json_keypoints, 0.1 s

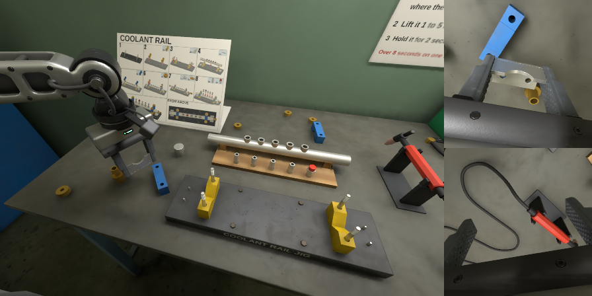R 361 -330 217, 8 -5 -100, 56 83 0, 110. L 354 281 87, 0 1 -100, -87 49 0, 56. Base. Head 14 42. Camera 121 21 402, 71 18 -68, 25 -97 0
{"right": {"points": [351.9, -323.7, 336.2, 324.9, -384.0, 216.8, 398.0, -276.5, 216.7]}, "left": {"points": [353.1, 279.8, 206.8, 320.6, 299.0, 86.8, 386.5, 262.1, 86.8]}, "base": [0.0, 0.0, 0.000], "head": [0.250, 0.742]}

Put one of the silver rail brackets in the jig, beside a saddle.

{"right": {"points": [351.9, -324.1, 335.9, 324.9, -384.2, 216.4, 398.0, -276.7, 216.5]}, "left": {"points": [345.6, 224.2, 206.8, 314.8, 233.2, 86.6, 377.8, 215.0, 87.0]}}
